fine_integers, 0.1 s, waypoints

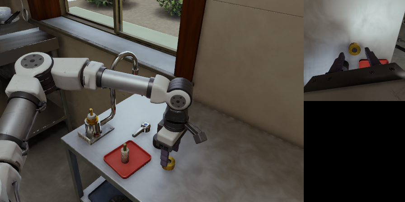R 703 -18 51, 0 1 -100, -97 -24 0, 62. Base. Camera 306 -305 584, 60 56 -57, 71 -70 5
70252,-1847,5080,-24696,19346,136,6222,0,0,0

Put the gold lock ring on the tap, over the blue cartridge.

70186,-1876,1954,-24685,19360,129,6222,-15,27,-6
